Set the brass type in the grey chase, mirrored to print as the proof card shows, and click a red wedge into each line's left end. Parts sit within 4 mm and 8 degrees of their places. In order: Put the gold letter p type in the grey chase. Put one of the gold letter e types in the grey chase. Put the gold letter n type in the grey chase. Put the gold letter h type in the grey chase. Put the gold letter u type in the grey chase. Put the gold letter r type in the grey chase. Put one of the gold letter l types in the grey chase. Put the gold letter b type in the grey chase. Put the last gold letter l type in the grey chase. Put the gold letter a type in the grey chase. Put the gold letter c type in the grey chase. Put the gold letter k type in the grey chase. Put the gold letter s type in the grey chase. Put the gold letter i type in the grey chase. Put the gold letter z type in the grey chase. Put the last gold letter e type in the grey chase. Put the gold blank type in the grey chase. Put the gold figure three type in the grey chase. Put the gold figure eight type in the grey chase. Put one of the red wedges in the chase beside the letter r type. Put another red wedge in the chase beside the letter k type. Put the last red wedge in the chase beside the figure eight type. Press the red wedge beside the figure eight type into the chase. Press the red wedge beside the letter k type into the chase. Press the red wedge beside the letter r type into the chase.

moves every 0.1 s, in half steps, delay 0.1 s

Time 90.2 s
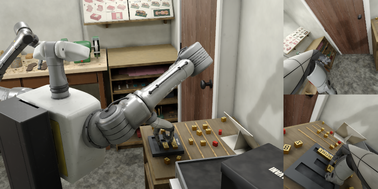C524 R515699557500600500599500514015t515529634i517572635m507547575r489544568e543590524 L365627650500600500437500422104t509510633i525388635m506387635r489387631e299638594

R503464495500502500500m500499504
R504464491500516500500
R505472485500532500500i500498500r500500501e495486495
R510482476500554500500m500501502e500498500
R516490468500572500500i500497500e508510499
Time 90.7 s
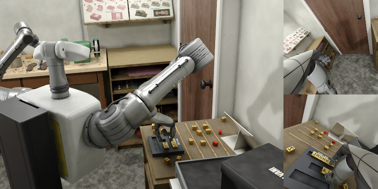C524 R517691553500600501599500483016t515528634i516574635m507546579r489543571e543586520 L365627650500600500437500422104t509510633i525388635m506387635r489387631e299638594

R518496464500580500500e515518493
R517500462498582500500e520520488
R518500464498580500500
R518500464500580500500
R518500464500580500500
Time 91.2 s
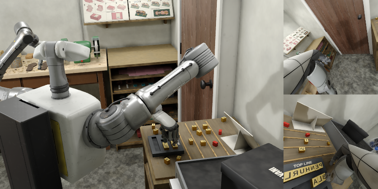C524 R521691545500600500565500424015t515528634i516573635m507547580r489543571e549591516 L365627650500600500437500422104t509510633i525388635m506387635r489387631e299638594

R518500464500580502500
R517500462500580502500e531516451
R517500462498580500500e531516447
R516504464500578500500e530514441
R516510466500572502500
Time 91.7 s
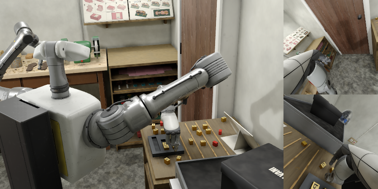C524 R526692536501600500495500400015t515528634i516573635m507547580r489543571e558595501 L365627650500600500437500422104t509510633i525388635m506387635r489387631e299638594

R514514475500554502500
R509516482500536500500
R502510491500518500500
hold
R500500498
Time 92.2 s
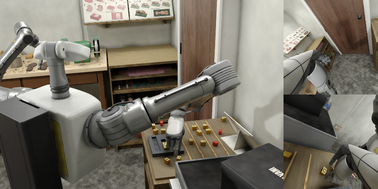C524 R527694532500600500465500406015t515528634i516573635m507547580r489543571e561598494 L365627650500600500437500422104t509510633i525388635m506387635r489387631e299638594

hold
hold
hold
R507520495
R511538494
R509536496
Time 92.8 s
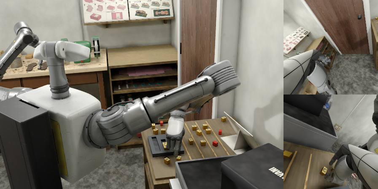C524 R528698532500600500466500406015t515528634i516573635m507547580r489543571e562601494 L365627650500600500437500422104t509510633i525388635m506387635r489387631e299638594

R504520497t500502500i500499500
R500508498t501505500i500495500
R500502498t501505500
Rt501505500i500495500
Rt501505500i501495500
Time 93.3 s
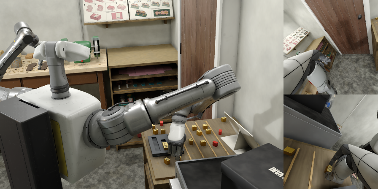C524 R529702532500600500466500406009t516533635i516569636m507547580r489543571e562603495 L365627650500600500437500422104t509510633i525388635m506387635r489387631e299638594

Rt500504499i501495499
Rt501512496i502488496m500500497r500501498
Rt502519493i503481493r500500497
R499496496t502521492i503480492m500500496r500500497
R499476496t502521493i503480493m500500497r500500497
